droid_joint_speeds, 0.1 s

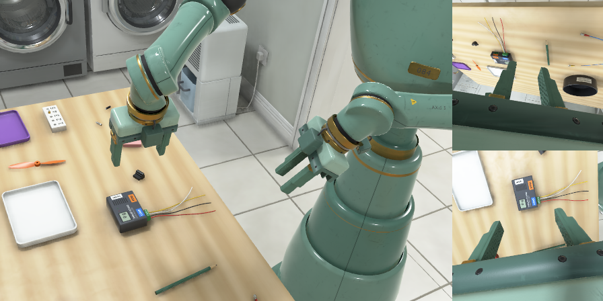R joints 44 35 -35 54 76 -117 -8, 476 -454 1005, -17 -19 -97, -76 65 1, 78. L joints 33 -10 -58 68 50 -72 18, 404 -185 1000, 19 -52 -83, 86 50 -12, 34. Torso joints 547. Camera 1184 -91 1658, -76 -21 -62, -35 93 12

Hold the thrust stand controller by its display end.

[-0.01, 0.03, 0.02, 0.11, 0.06, -0.09, 0.09, 0.29, -0.03, 0.02, 0.02, 0.10, -0.02, -0.07, 0.05, 0.69, -0.088]
